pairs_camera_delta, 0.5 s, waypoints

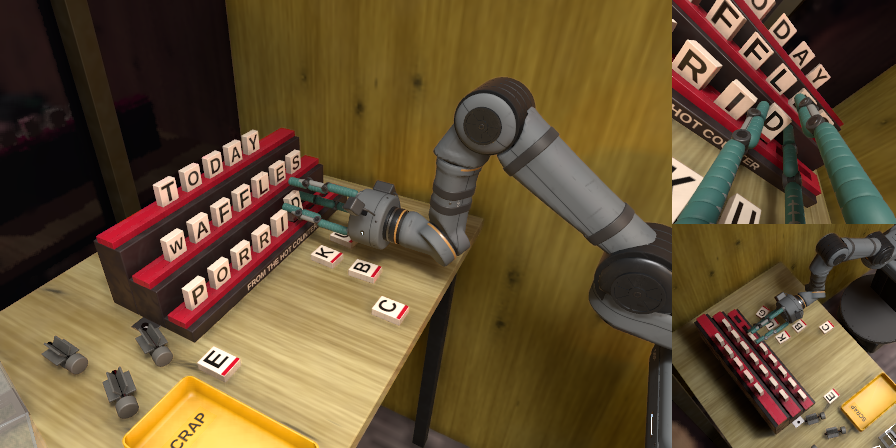R -76 -55 954, -87 -27 41, 0 -83 -56, 43. Base. Camera 571, 0 -83 -55

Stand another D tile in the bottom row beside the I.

position x=+5 y=+13 z=+6 rotation rx=-0.1 ry=+0.1 rz=-0.1 grip=-2 | base forward=+0 left=+0 turn_left=+0.0
